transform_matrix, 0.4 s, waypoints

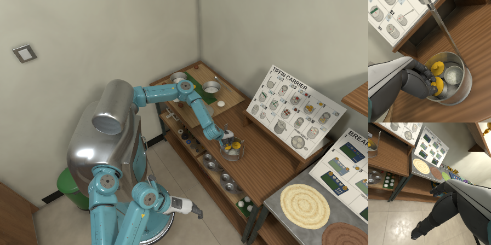R 401 -313 1052, 0 0 -100, 100 0 0, 96, tips 15 -12 123, 21 106 124, 4 106 125. L 604 181 801, 0 0 -100, -75 -67 0, 7, tips 15 -35 124, 24 -58 125, 6 -57 125. Base. Camera 496 -633 1947, -10 65 -75, 99 5 -9
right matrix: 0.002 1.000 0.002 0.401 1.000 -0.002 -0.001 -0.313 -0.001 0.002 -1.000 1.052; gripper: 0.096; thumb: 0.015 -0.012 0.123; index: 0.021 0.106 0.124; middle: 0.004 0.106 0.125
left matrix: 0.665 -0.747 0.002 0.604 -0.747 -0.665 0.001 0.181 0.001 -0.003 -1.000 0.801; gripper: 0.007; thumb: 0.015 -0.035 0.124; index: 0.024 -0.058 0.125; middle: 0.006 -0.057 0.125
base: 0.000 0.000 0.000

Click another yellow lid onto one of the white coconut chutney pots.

right matrix: 0.002 1.000 0.002 0.401 1.000 -0.002 -0.001 -0.313 -0.001 0.002 -1.000 1.051
left matrix: 0.666 -0.746 0.001 0.604 -0.746 -0.666 0.002 0.181 0.000 -0.002 -1.000 0.801; gripper: 0.018; thumb: 0.015 -0.029 0.124; index: 0.024 -0.064 0.125; middle: 0.006 -0.063 0.125
